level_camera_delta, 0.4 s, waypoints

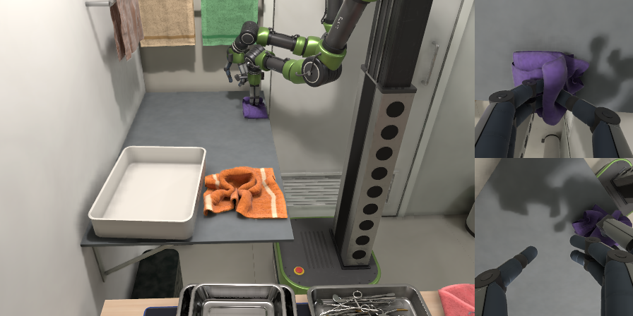R -9 656 1609, 0 100 0, 79 0 -61, 44, tips 0 -31 146, 12 30 147, -12 30 147. L 69 722 1535, 0 100 0, -3 0 100, 2, tips 0 8 140, 12 -11 145, -12 -12 145. Base. Camera 781, 0 56 83, 100 1 0

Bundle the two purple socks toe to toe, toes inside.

R500500500500500500501t500500500i500500500m500500500 L500484493500500500551t500528505i500477502m500477502 B500500500
